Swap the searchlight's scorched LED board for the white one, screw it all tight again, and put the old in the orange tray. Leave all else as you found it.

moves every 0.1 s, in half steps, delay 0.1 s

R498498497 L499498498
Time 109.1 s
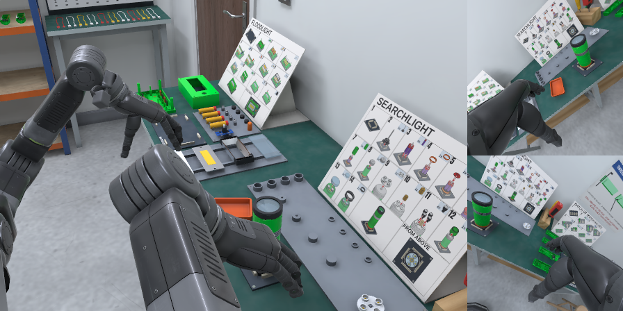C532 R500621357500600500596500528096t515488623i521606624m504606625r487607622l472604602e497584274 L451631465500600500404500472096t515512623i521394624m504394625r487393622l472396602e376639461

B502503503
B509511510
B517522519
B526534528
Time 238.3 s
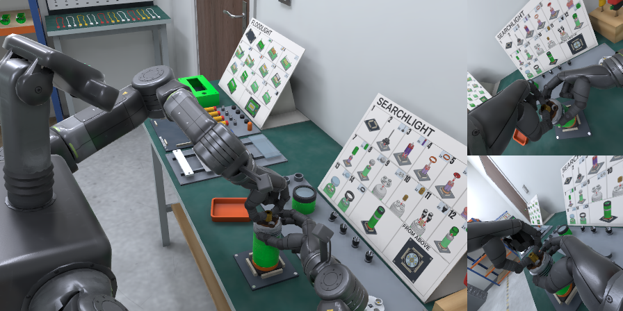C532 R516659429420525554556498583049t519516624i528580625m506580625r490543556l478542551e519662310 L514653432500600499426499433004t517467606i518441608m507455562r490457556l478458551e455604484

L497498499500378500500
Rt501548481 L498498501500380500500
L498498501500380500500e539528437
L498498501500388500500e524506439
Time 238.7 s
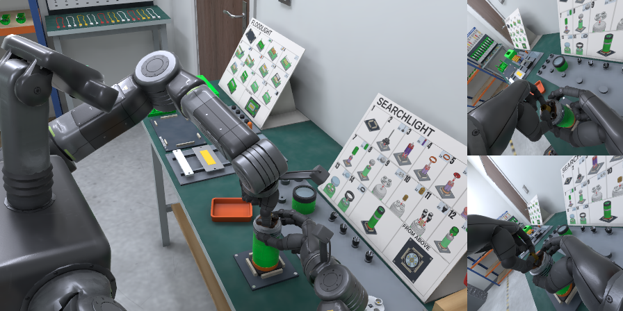C532 R516658429420525554556498583049t519516624i528580625m506580625r490543556l478542551e519662310 L514653431500600500502500400004t517467606i518441608m507455562r490457556l478458551e463592464

L498498501500408500500e513492445
L497498499500438500500t501496498i501505498e506492464
L498498501499470498500t500499500i500501500
L499496503t500501500i500499500
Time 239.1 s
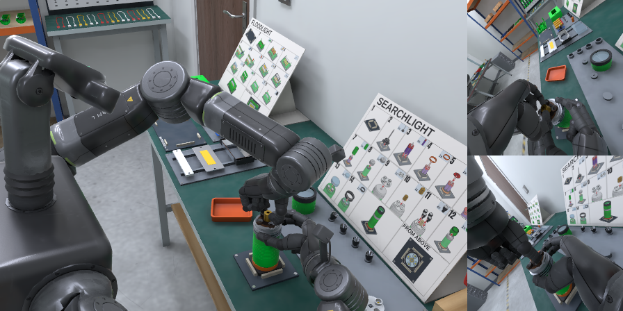C532 R516659429420525554556498583049t519516624i528580625m506580625r490543556l478542551e519662310 L514653431500600501564501423004t517467606i518441608m507455562r490457556l478458551e467592453

Lt500502500i500498500
L497496502498520501500t500503500i500498500
L498498504498564501500t500503500i499497500e494504532
L498498504500604500500t500504500i499497499e485510560
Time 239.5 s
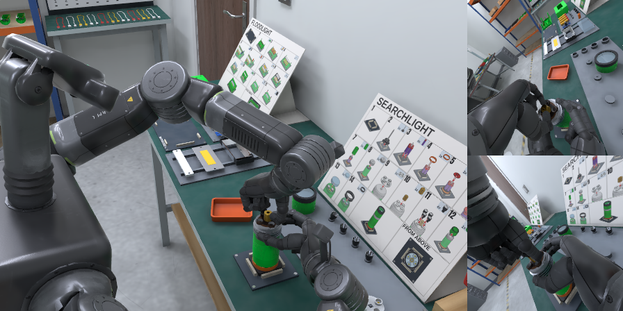C532 R516659429420525554556498583049t519516624i528580625m506580625r490543556l478542551e519662310 L514652431500600500557500418008t517470607i518439609m507455562r490457556l478458551e466592455

R497512499 L499500503499624498500t500503499
L499498503499628498500t500500499i500498499m500501504r500500503l500501503e459474567
L498498501500626500500m500501506r500501504
L498498501500626500500i500499500m499500507r500502507l501502506
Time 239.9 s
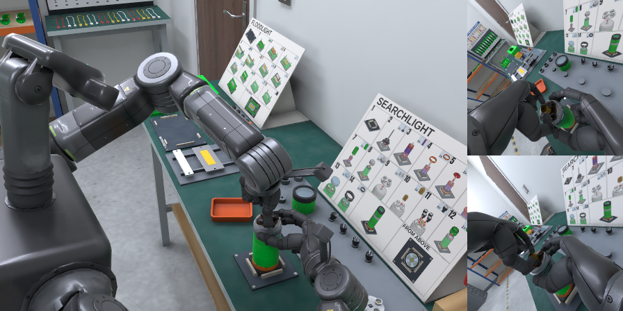C532 R516659429420525554556498583049t519516624i528580625m506580625r490543556l478542551e519663309 L514652432500600499476499403012t517472606i518436608m507456564r490458558l478459552e458589470

L500498500500626500500m499500506
L499500503500624500500m500500506r500499503l500500503
L500500500500622500500r500500502l500500502
L500500500500620500500t501500501m500500502r500500502l500500502e440548583
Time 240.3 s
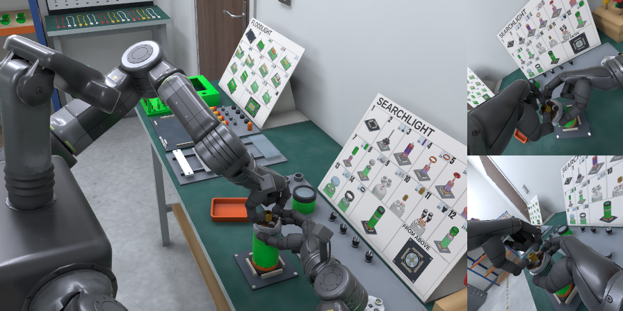C532 R516659429420525554556498583049t519516624i528580625m506580625r490543556l478542551e519663309 L514652432499600500410499457011t517471606i518435608m506456572r490459563l478460557e447595489

L500500500499608498500m500500501r500501502
L501498502497600499500
L501500502498592501500r500501501
L503500501498590501500
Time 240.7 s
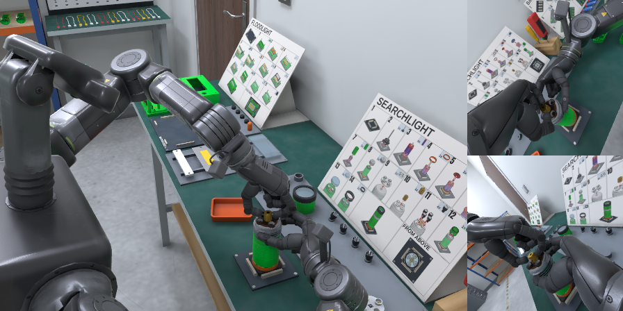C532 R516659429420525554556498583049t519516624i528580625m506580625r490543556l478542551e519663309 L514652432500600501405500530011t518472607i518435608m506456574r490459565l478461559e439604499

L502500499498590501500e511570510
L501498497498596501500e536600490
L499500498498604501500e552608471
L497502499500614500500t500495500i501505500
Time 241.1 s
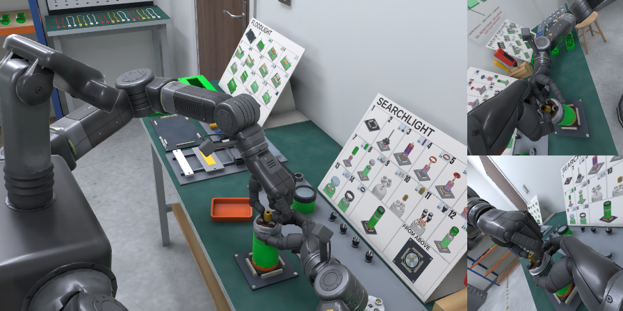C532 R516659429420525554556498583049t519516624i528580625m506580625r490543556l478542551e518662309 L515652431499600501442499582011t518471607i518435608m506456574r490460566l478461559e445622498

L499502498500620500500
L498498497500604500500i500505500
L499500498500560500500t500498500i499500500
Lt500501499i500502499
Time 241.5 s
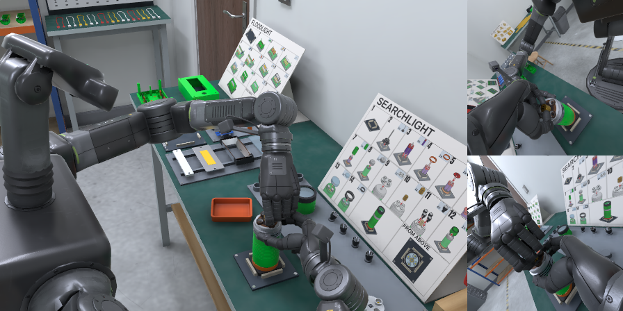C532 R516659429420525554556498583049t519516624i528580625m506580625r490543556l478542551e518662309 L515653431500600499512501599005t518468607i518439608m506456574r490460566l478461559e456626487

Lt500498497i501504497m500500497r500500498l501500498
Lt500496497i501506497r500500497
Lt500496498i501504498m500500497l501500497
Lt500497499i501504499m500500497r500500497
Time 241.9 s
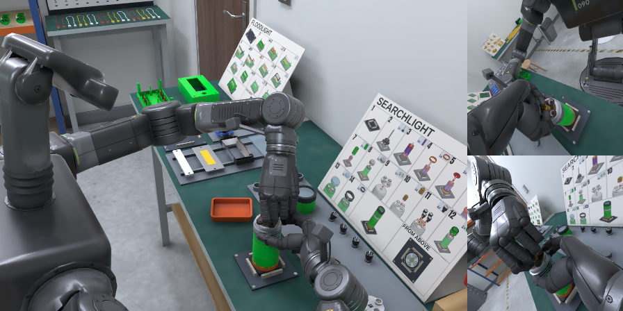C532 R516659429420525554556498583049t519516624i528580625m506580625r490543556l478542551e518662309 L515653431500600500515500599004t518467606i518440607m507456571r490460564l479461557e456626487

L498498501500478500500t500498499i501503499m500500497r500500497l500500498
L498498501501434502500i500503499m500500497r500500497l500500498e462496544
L499498503500400500500m500500497r500500497l500500498
L498498504500390500500t500497499i500504499m500500497r500499498l500499498
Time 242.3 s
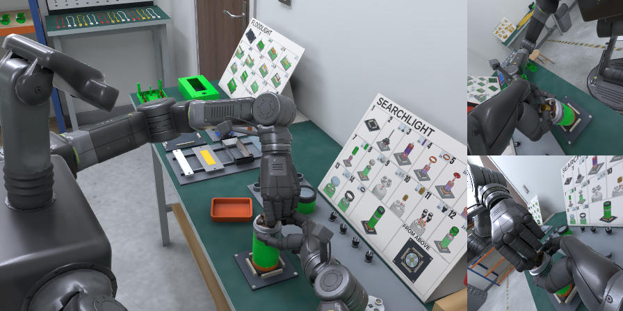C532 R516658429420525554556498583049t519516624i528579625m506580625r490543556l478542551e518662309 L515653431499600501486499599004t518467606i518440607m507456568r491460561l479460555e453626490

L498498504499390498500i501505498m500500497r500499498l500499498
L499498503499394498500t500496498i501506497r499499498l500499498
L498498504499398498500t500495498i501507497m500499498e474452516
L498498504500400500500t500494497i501508497m500499498r499499498l500499499e492460502
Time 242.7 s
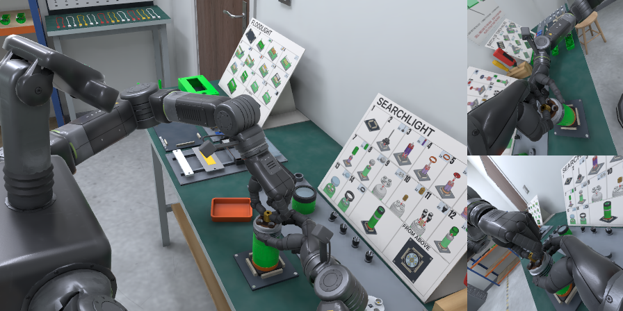C532 R516658429420525554556498583049t519516624i528579625m506580625r490543556l478542551e519663309 L515653431499600500422499563004t518467606i518440607m507456565r490459558l479459552e443621500

L498498504500400500500l500499499
L498498501500396500500r500499499
L498498501499388498500r500498499
L498498501499382498500
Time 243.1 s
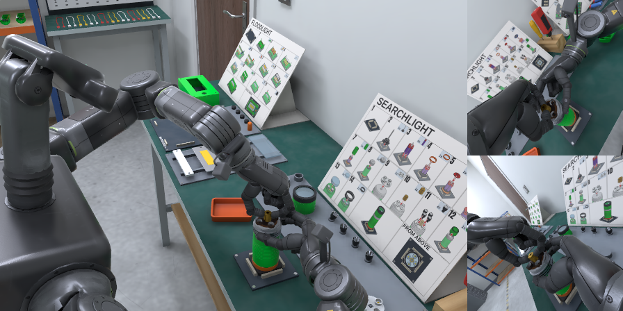C532 R516658429420525554556498583049t519516624i528579625m506580625r490543556l478542551e519663309 L514653432499600500401499486004t518467606i518441608m507455563r490458556l478458551e447611495

L497498502500380500500e564460424
L497498499499378503500e557422405
Re499500498 L497500499501378502500e541392391
L497498502500378500500e533412393
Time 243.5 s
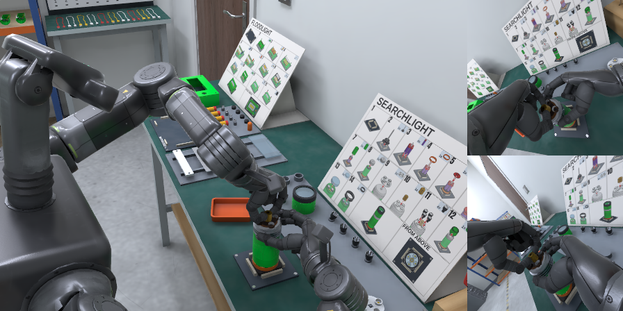C532 R516658429420525554556498583049t519516624i528579625m506580625r490543556l478542551e518662309 L514653431500600500444499417004t518467606i518441608m507455563r490457556l478458551e458597477

L497498502500378500500e539464402
L498498501498378501500
L498500501498378501500e537512426
Rt502548481i493474494m500474492 L498500501498388501500e521492431
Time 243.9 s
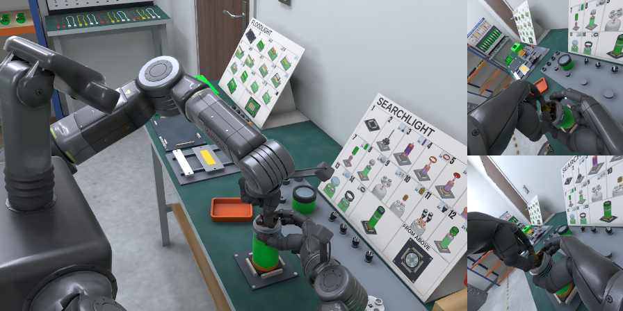C532 R516659429420525554556498583049t519516624i528580625m506580625r490543556l478542551e519663310 L514653431501600500513500401004t517467607i518441608m507455563r490457556l478458551e463593464

L497500499498410501500e511484442
L497498499497440499500t501496498i501504498
L498498501497470499500t501500500i500501500
L499498503t500501500i500499500e500496493
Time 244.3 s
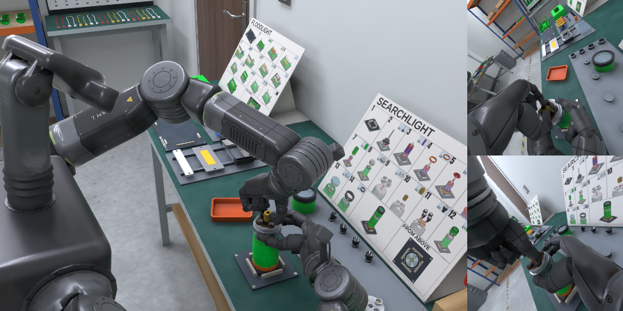C532 R516659429420525554556498583049t519516624i529580625m505580625r490543556l478542551e519663310 L514652431501600501563500423004t517467607i518441608m507455563r490457556l478458551e466592453

L497496499t500502500i500498500
L497496499498522501500t500503500i500497500e500502507
L497498502498568501500t500503500i500497500e492508540
L498502504498608501500t500504500i500497500e486512562
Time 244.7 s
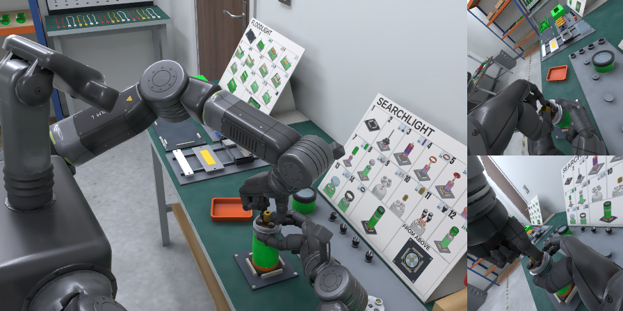C532 R516659429420525554556498583049t519516624i529580625m505580625r490543556l478542551e519663310 L514652431500600500548500412009t517471607i518438608m507455563r490457556l478458551e466592456

L499498503499624498500t500502500
L500498500500628500500t500500499i499497499m500501505r500500503l500500502e459476567
L501498502500628500500m500500506r500501504l501502505
L499500503500626500500m500500506r500504505l500501503
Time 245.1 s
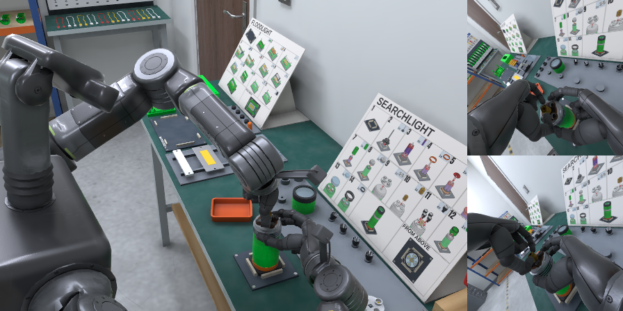C532 R516659429420525554556498583049t519516624i529580625m505580625r490543556l478542551e518662309 L514652431500600500474500403012t517472607i518435608m507456565r490457558l478458552e461591466

L499498503500628500500t500499500m500500506r500502505l501502505
L498498501500626500500m500501505r500500504l500501504
L500500500498622501500r500499503e438540591
L500500500498618501500i500501500m500500502r500500502
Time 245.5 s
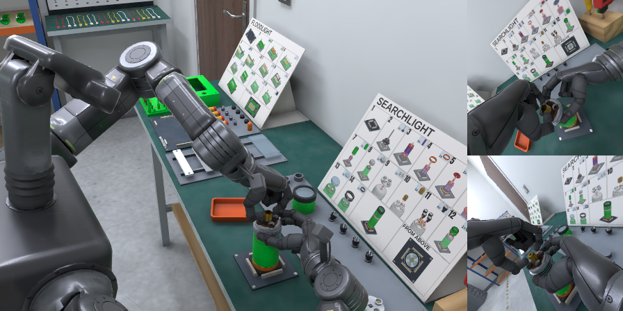C532 R516659429420525554556498583049t519516624i529580625m505580625r490543556l478542551e519663309 L514652432499600500409500459011t517472606i517434607m507456573r490459564l478461558e449593485

L501500502497608499500r500500502l501500501
L501502502497598499500
L501500502497592499500r500500501
L503500501498592501500
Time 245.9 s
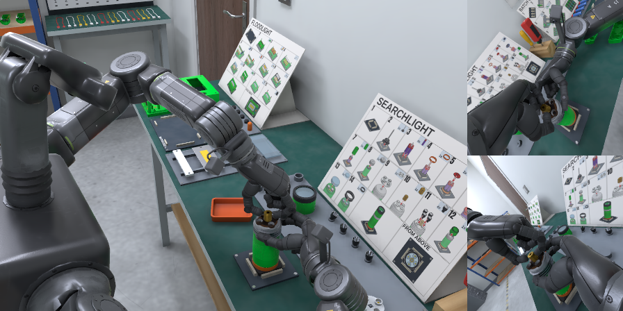C532 R516659429420525554556498583049t519516624i529580625m505580626r490543556l478542551e518662309 L514652431499600501408499539011t517471606i518435607m507456574r490459566l479461559e439605499

L502500499498594501500e516574507
L501498497500600500500e539606488
L500502500500606500500e556606468
L498500501500614500500t500495500i500505500
